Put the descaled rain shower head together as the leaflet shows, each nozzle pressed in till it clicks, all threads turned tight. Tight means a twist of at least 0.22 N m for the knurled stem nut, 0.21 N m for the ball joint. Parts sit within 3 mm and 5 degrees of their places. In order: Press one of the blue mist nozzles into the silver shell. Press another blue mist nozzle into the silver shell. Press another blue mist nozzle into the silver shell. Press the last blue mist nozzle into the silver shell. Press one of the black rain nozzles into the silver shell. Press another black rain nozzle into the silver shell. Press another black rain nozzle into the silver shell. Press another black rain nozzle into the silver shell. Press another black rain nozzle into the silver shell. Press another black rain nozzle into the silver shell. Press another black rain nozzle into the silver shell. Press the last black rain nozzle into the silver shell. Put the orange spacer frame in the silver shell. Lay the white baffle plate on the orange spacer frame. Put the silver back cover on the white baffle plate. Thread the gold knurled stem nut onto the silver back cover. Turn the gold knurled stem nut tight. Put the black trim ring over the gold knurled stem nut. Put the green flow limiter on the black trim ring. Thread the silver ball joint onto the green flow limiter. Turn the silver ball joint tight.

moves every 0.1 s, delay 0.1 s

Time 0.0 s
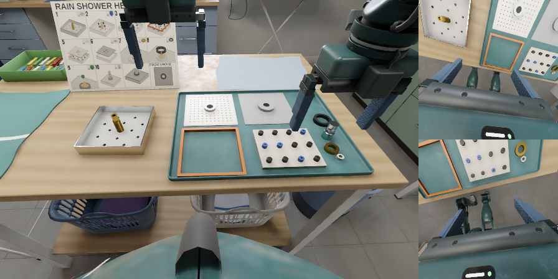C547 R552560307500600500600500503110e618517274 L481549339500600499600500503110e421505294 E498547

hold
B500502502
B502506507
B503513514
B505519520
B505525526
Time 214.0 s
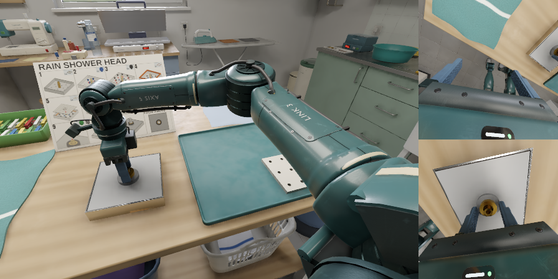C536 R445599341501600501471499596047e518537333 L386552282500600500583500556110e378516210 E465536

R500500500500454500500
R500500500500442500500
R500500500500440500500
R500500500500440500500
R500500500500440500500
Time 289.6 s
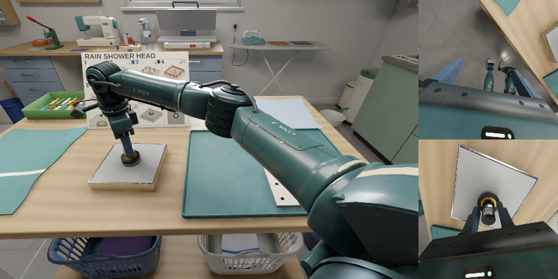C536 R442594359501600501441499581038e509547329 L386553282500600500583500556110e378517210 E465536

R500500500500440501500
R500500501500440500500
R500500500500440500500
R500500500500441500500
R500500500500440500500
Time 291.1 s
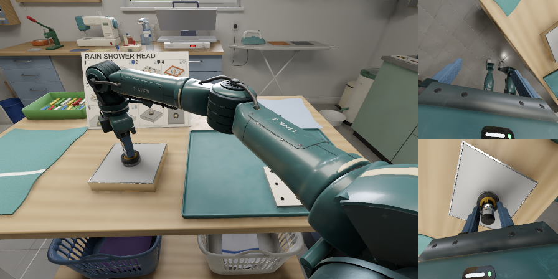C536 R442594359501600502565501424038e510545330 L386553282500600500583500556110e378517210 E465536

R500500500499440500500
R500500500500440501500
R500500500500440501500
R500500500500440500500
R499500500500439500500
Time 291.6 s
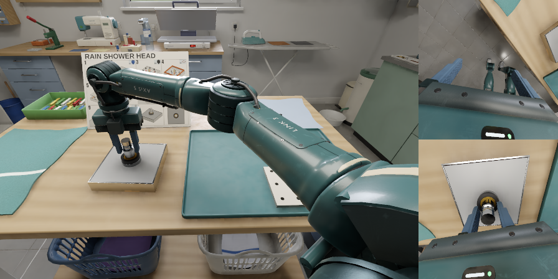C536 R442594359500600501598499521038e510544330 L386553282500600500583500556110e378517210 E465536

R499500499500444500462
R500500500500464500500
hold
hold
hold
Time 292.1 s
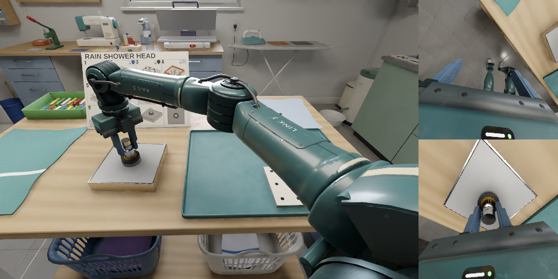C536 R442594359501600501565498576029e510544330 L386553282500600500583500556110e378517210 E465536

hold
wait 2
R500500499500524500500
R500501499500547500500
R500501499500558500500
R500501499500560500500
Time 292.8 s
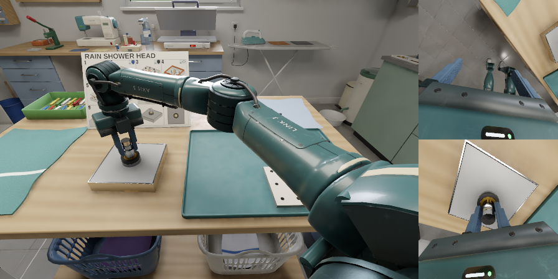C536 R442594359501600502586499551028e510544330 L386553282500600500583500556110e378517209 E465536

R500501499499561500500
R500501499499560500500
R500501499500560499500
R500501499500560499500
R500501499500560499500
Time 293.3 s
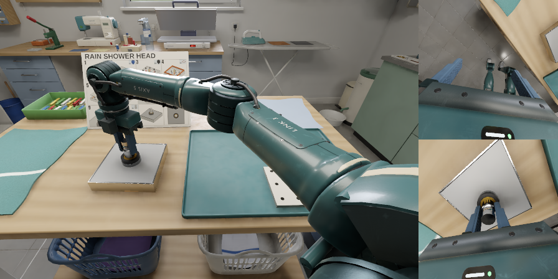C536 R442594359500600501586500449028e510544330 L386553282500600500583500556110e378517210 E465536

R500501499500560500500
R500501499500560500500
R500501499500560500500
R500501499500560500500e499505499 Le500500499
R500501500500560500500
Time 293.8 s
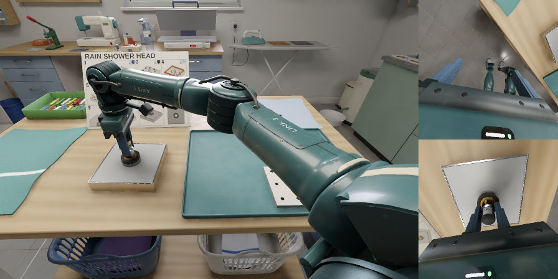C536 R442594359501600501496501400028e510545330 L386553282500600500583500556110e378517209 E465536

R500501500500560500500
R500501500500560500500
R500501500500560499500
R500501500500560499500
R500501500500560499500
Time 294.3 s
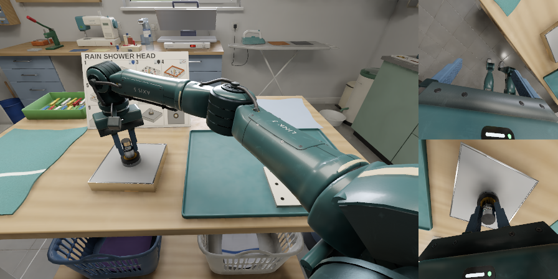C536 R442594359500600501411501455028e510546330 L386553282500600500583500556110e378517210 E465536

R500501500500560499500
R500501500500560499500
R500501500500560499500
R500501500500561499500
R500501500500560499500
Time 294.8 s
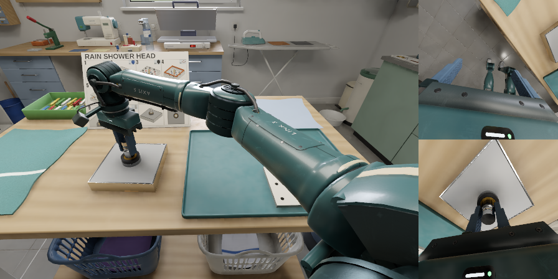C536 R442594359500600501418499557028e510547330 L386553282500600500583500556110e378517210 E465536

R500501500500560499500
R500501500499556499510
R500501499499537500500
hold
R501499500500502500500
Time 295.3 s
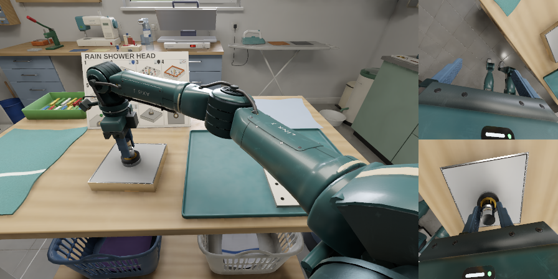C536 R442594359501600501499499600038e509547329 L386553282500600500583500556110e378517210 E465536

R501499501500496500500
R500500501500477500500
R500500500500456500500
R500499499500445500500
R500499500500442501500
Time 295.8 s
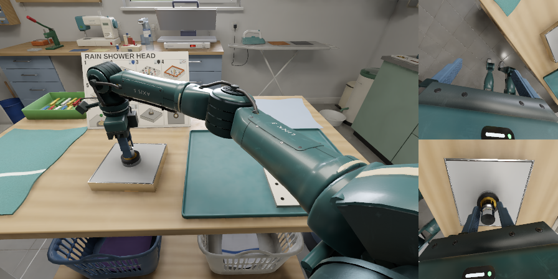C536 R442594359501600501470499595038e509547329 L386553282500600500583500556110e378517210 E465536

R500500500500442501500
R500500500500442500500
R499500500500442500500
R499500500500442501500
R500500500500443501500
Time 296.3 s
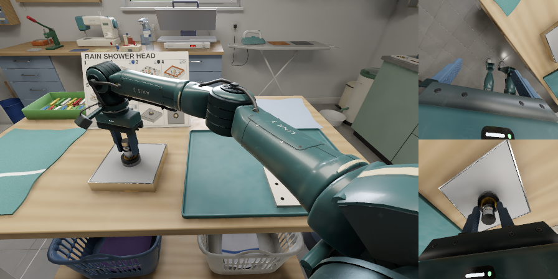C536 R442594359501600501403501522038e509546329 L386553282500600500583500556110e378517210 E465536

R501500500500442500500
R500500500500442500500
R500500500500442500500
R500500500500442501500
R500500500500443501500
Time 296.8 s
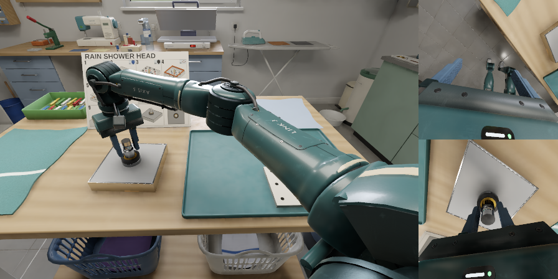C536 R442594359501600501431502428038e510545329 L386553282500600500583500556110e378517210 E465536

R500500500500442500500
R500500500500442500500
R500500500499442500500
R500500501499442500500
R499500500500442500500
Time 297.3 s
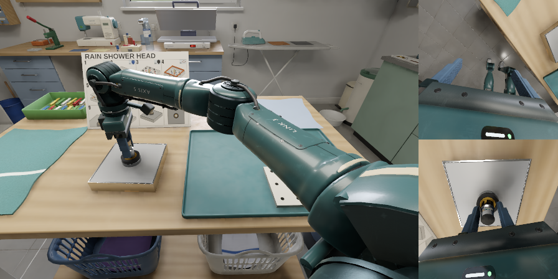C536 R442594359501600501527501404038e510545330 L386553282500600500583500556110e378517210 E465536

R500500500500442501500
R500500500500442501500
R500500500500442501500
R499500500500442500500
R500500500500447500462
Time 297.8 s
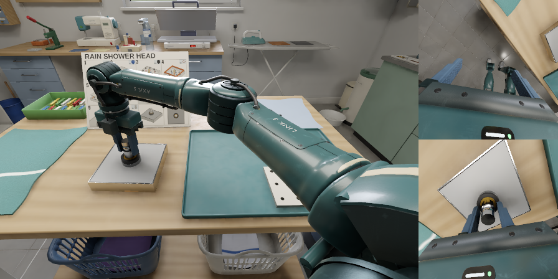C536 R442594359500600501597500474038e510544330 L386553282500600500583500556110e378517210 E465536

R500500500500465500500
hold
hold
R500500500
R500500500500500500500
hold
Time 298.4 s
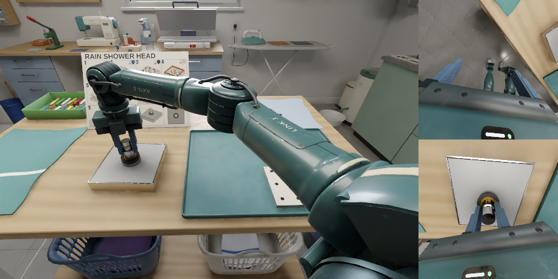C536 R442594359500600501597499525028e510544330 L386553282500600500583500556110e378517210 E465536

hold
R500500500500525500500
R500500500500549499500
R500500500500561499500
R500500500500562499500
R500500500500563499500
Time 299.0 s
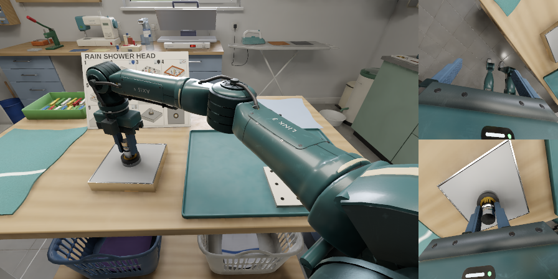C536 R442594359500600501592500460028e510544330 L386553282500600500583500556110e378517210 E465536

R501500500500561499500
R501500500500562499500
R501500500500563499500
R501500500500562499500
R501500500500562500500e499504500
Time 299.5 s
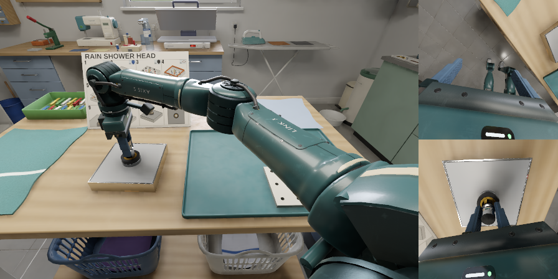C536 R442594359501600501505501400028e510545330 L386553282500600500583500556110e378517210 E465536

R501500500500561500500
R501500500500559499500
R501501499500545499500
R501501499500530499500
R501501499500521500500
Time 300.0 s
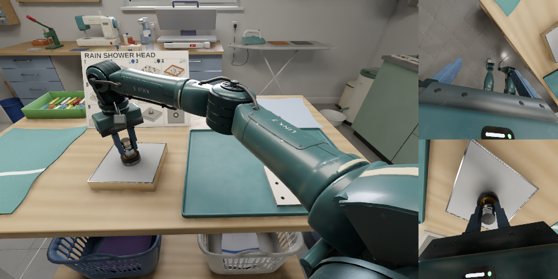C536 R442594359500600501422501438028e510545329 L386552282500600500583500556110e378516210 E465536

R501501499500519500500
R501501499500518499500
R501501499500519499500
R501501499499519499500
R501501499499519499500
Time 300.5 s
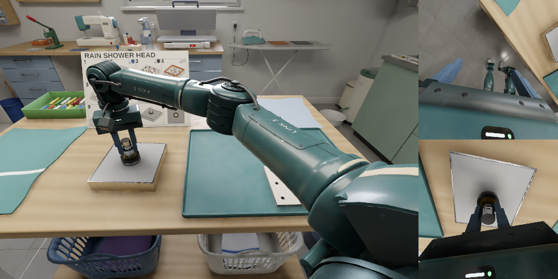C536 R442594359500600501405501469028e510545330 L386552282500600500583500556110e378516210 E465536

R501501499500518499500
R500501499500518499500
R500501499500518499500
R500501499500519499500
R500501499500519499500
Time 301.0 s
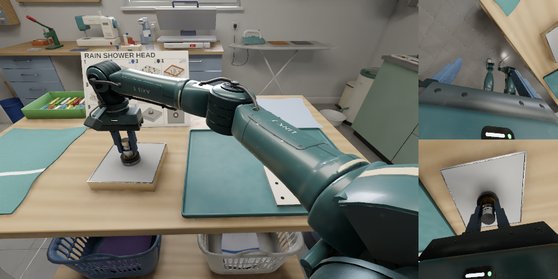C536 R442594359500600501400500502028e509546329 L386552282500600500583500556110e378516210 E465536

R500501499500519499500
R500501499500519499500
R500501499500519500500
R500501499499519500500
R500501499499518500500
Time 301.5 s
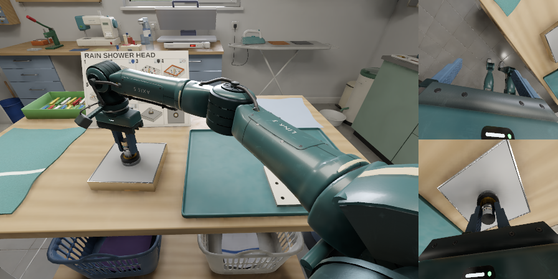C536 R442594359500600502406500535028e510546329 L386552282500600500583500556110e378516210 E465536

R500500500500496500500
hold
hold
hold
hold
R500501501500505500500
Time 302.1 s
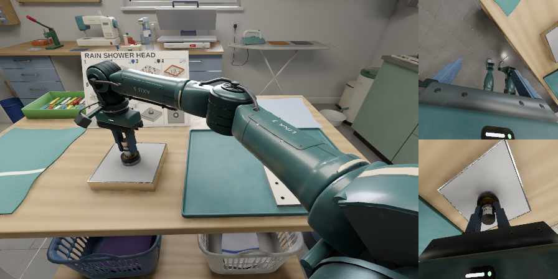C536 R442594359500600501406500535028e510546330 L386552282500600500583500556110e378516210 E465536

R500503501500510500500
R500503501500512500500
R500503501500511500500
R500503500500508500500
R500503500
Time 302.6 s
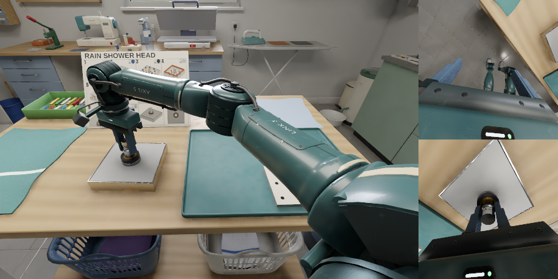C536 R442594360500600501412500547028e509546330 L386552282500600500583500556110e378516210 E465536

hold
hold
R500504500500508499500
R500504500500514499500
R500504500500512500500
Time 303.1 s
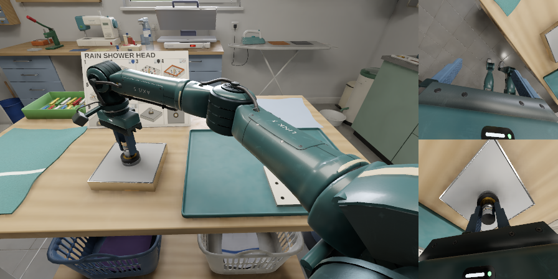C536 R442594359500600501415500553028e509546330 L386552282500600500583500556110e378516210 E465536

hold
hold
hold
R500504500500508499500
R500505500500513499500
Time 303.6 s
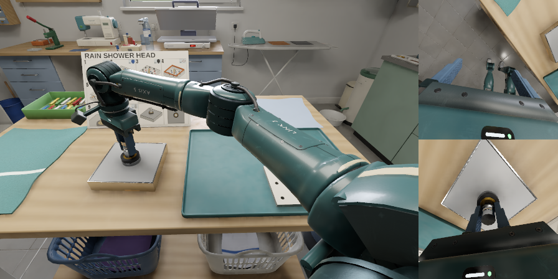C536 R442594359500600502421499561028e510546330 L386552282500600500583500556110e378516210 E465536

R500505500499511500500
hold
hold
R500501501500500500500
hold
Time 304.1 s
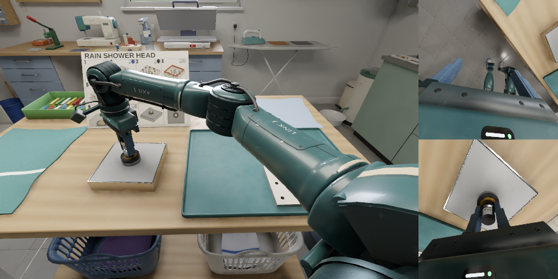C536 R442594359500600501429499570028e510546330 L386552282500600500583500556110e378516210 E465536

hold
hold
R500500500
hold
hold
hold
R500500500500500500510
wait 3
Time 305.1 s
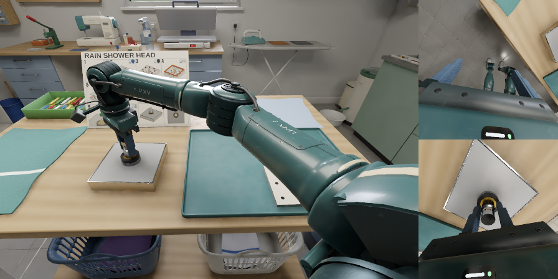C536 R442594359500600501429499570038e510546330 L386552282500600500583500556110e378516210 E465536

hold
R500496500500501500500
R500489500
R500476500
R500463500500500499500
R505455498
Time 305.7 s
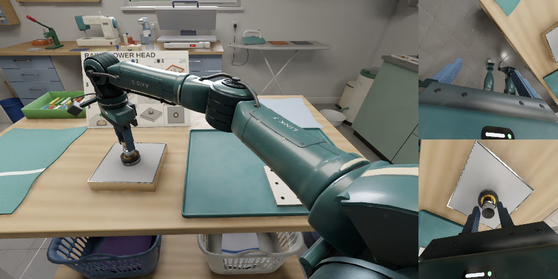C536 R442587359500600501429499571038e509544329 L386552282500600500583500556110e378516210 E465536

R513455493
R526464487
R537477482e547487515
R542488479500500500500e554485514
R542494479e551488510
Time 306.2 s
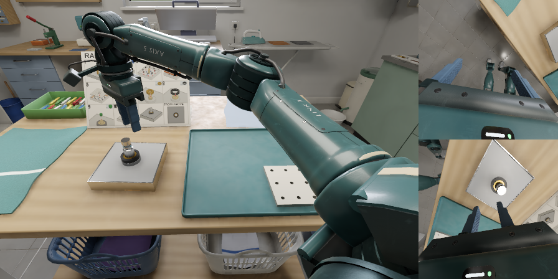C536 R454569353501600502429499571038e520534333 L386552282500600500583500556110e378516210 E465536

R537496481e542492506
R530497484e531493503
R521498488e522493501
R514499493e515495500
R508500496
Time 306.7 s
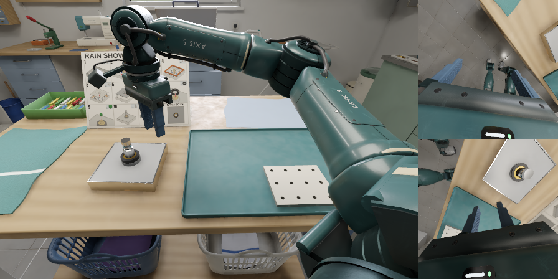C536 R469568345501600501429499571038e540529336 L386552282500600500583500556110e378516210 E465536

hold
R500500499500500500500
hold
hold
hold
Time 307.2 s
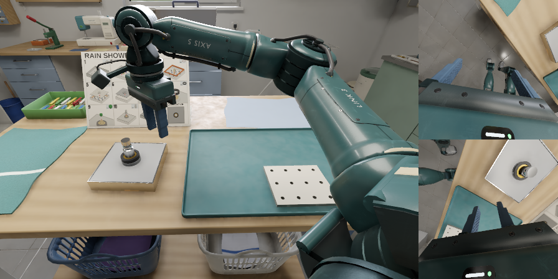C536 R470568344501600501429500571038e542529336 L386552282500600500583500556110e378516210 E465536

hold
hold
hold
hold
hold
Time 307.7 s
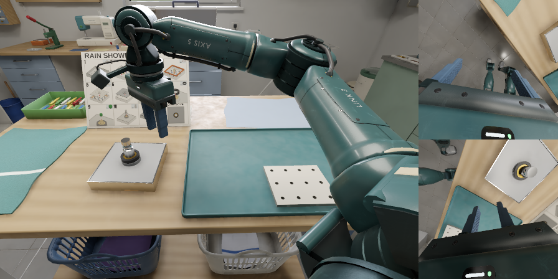C536 R470568344501600501429500571038e542529336 L386552282500600500583500556110e378516210 E465536

hold
hold
hold
hold
hold
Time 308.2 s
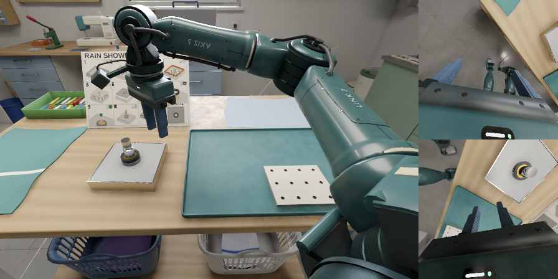C536 R470568344501600501429500571038e542529336 L386552282500600500583500556110e378516210 E465536

done
